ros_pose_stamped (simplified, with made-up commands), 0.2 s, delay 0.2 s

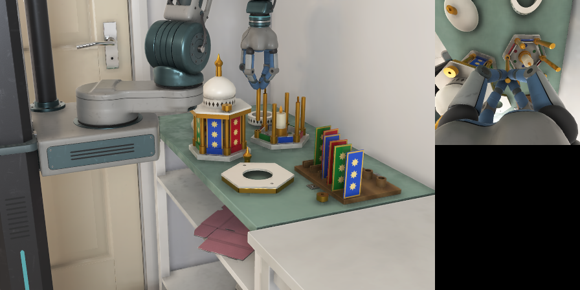R 522 165 936, 0 -1 -100, 53 -85 0, 6, tips 0 -12 156, 13 0 157, 0 13 157, -12 0 157. Base. Camera -173 -1286 1304, 34 88 -33, 93 -37 -1
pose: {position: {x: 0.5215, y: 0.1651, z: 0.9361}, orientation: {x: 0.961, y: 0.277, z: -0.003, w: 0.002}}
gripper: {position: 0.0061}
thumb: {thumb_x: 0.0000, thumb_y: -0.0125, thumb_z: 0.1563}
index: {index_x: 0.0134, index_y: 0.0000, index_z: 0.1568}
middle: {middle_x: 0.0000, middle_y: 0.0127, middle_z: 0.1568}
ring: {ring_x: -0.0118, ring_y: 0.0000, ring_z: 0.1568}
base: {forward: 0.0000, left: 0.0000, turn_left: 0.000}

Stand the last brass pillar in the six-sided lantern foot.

pose: {position: {x: 0.5215, y: 0.1646, z: 0.9254}, orientation: {x: 0.961, y: 0.277, z: -0.003, w: 0.002}}
gripper: {position: 0.0000}
thumb: {thumb_x: 0.0000, thumb_y: 0.0023, thumb_z: 0.1483}
index: {index_x: -0.0116, index_y: 0.0000, index_z: 0.1409}
middle: {middle_x: 0.0020, middle_y: -0.0113, middle_z: 0.1408}
ring: {ring_x: 0.0110, ring_y: 0.0000, ring_z: 0.1419}
base: {forward: 0.0001, left: 0.0000, turn_left: 0.000}
